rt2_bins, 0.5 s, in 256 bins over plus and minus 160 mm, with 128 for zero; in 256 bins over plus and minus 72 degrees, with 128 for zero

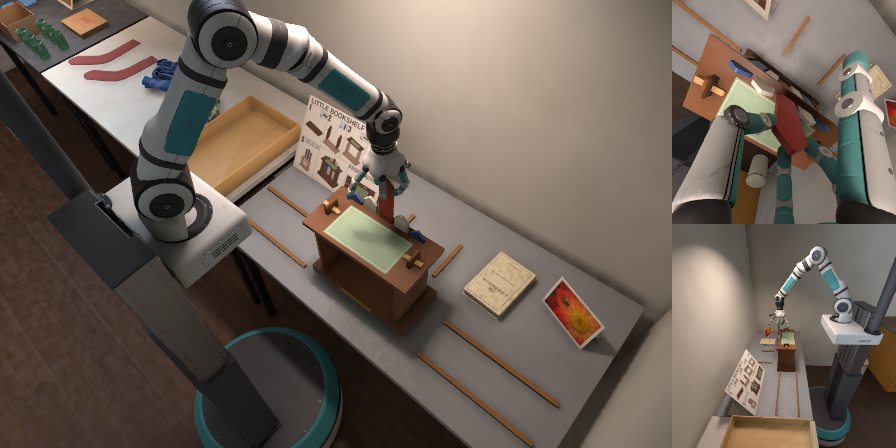R 511 -220 424, 1 0 -100, -30 -95 0, 36, tips 0 -28 146, 98 -32 141, 18 26 147, -11 15 142, -89 -29 145. Base. Camera -127 -747 1365, 39 46 -79, 67 -73 -9

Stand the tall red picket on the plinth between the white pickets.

0 128 128 123 128 128 128 222 128 128 128 128 128 128 128 128 128 128 128 128 128 128 128 128 128 128
